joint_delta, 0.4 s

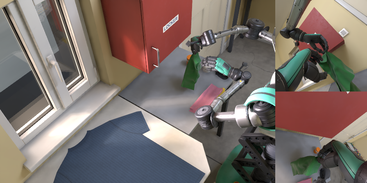R joints 101 15 -76 89 49 -115 95, 557 -28 1079, 9 -6 -99, 81 -58 10, 0, tips 16 42 123, 21 56 125, 4 56 125, -12 51 121, -28 53 109. L joints 65 17 -89 121 -44 -109 79, 473 -24 1024, 87 15 -48, -47 -8 -88, 40, tips 15 -19 124, 21 -75 125, 4 -75 125, -13 -75 122, -27 -78 109. Torso joints 233. Base. Camera -88 1105 2169, 48 -48 -73, -77 -63 -9

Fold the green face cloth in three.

R501500500500500499500500t500506498i500496499m500498499l500501500 L440508491441317568516494t500494500i500504500m500502500r500502500l500503500 B500500500
